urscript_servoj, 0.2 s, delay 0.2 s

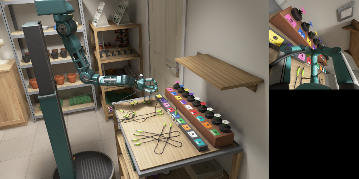R joints 28 9 83 50 -54 7, 616 -187 157, 92 -33 -18, -18 -81 56, 2, tips 0 -15 137, 3 2 136, -9 5 135. Torso joints 812. Base. Camera 75 -1482 808, 25 87 -43, 95 -30 -5
servoj([0.4945, 0.1627, 1.4405, 0.8775, -0.9479, 0.1149])
rq_move(251)
set_thumb([0.000, -0.015, 0.137])
set_index([0.003, 0.002, 0.136])
set_middle([-0.009, 0.005, 0.135])
set_torso([0.812])
set_base([0.000, 0.000, 0.0000])

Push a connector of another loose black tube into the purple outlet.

servoj([0.4175, 0.2783, 1.1444, 1.2861, -0.6388, 0.1418])
rq_move(255)
set_thumb([0.000, -0.008, 0.133])
set_index([-0.006, -0.003, 0.130])
set_middle([-0.003, 0.001, 0.130])
